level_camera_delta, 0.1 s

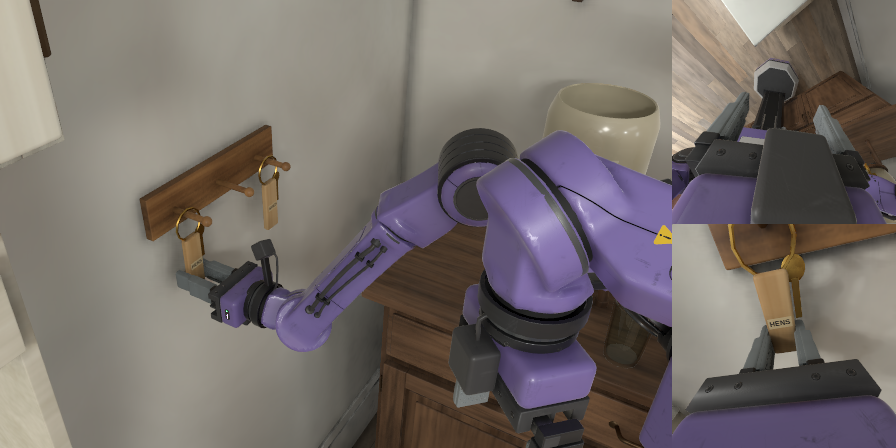R -219 614 798, -86 0 51, 51 0 86, 31. L 129 405 319, 0 100 0, -24 0 97, 94. Camera 1702, 0 54 84, 100 -1 0

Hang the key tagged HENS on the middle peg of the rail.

R512488492500500500469 L500500500
